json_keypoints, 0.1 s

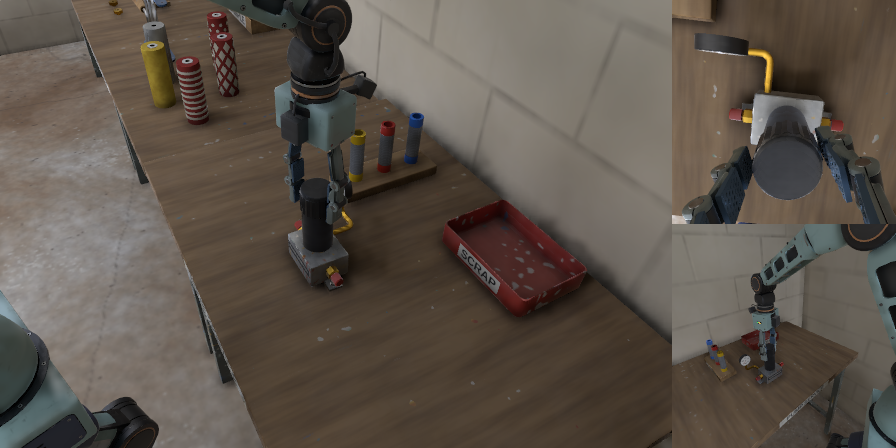R 505 -70 142, -1 1 -100, 7 -100 -1, 63. Base. Camera 85 -510 662, 53 50 -68, 70 -72 2
{"arm": {"points": [506.0, -70.3, 262.2, 502.4, -28.1, 142.5, 508.0, -111.0, 141.9]}, "base": [0.0, 0.0, 0.000]}

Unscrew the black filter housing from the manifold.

{"arm": {"points": [505.7, -69.4, 262.2, 509.6, -28.2, 142.1, 500.7, -110.8, 142.3]}, "base": [-0.2, 0.0, 0.000]}
